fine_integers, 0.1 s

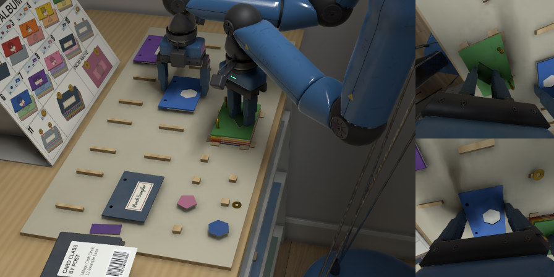R 545 -116 30, 0 0 -100, -100 -3 0, 88. L 383 -17 44, 0 0 -100, 86 -51 0, 33. Base. Camera 105 1167 918, 23 -76 -61, -96 -27 -2
54457,-11636,2983,22570,-21842,-35,8792,38324,-1709,4398,-27319,-15468,-16,3281,0,0,0

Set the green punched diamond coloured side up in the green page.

54474,-11630,2982,22571,-21844,-33,8492,38341,-1710,4469,-27320,-15469,-16,4281,3,9,2
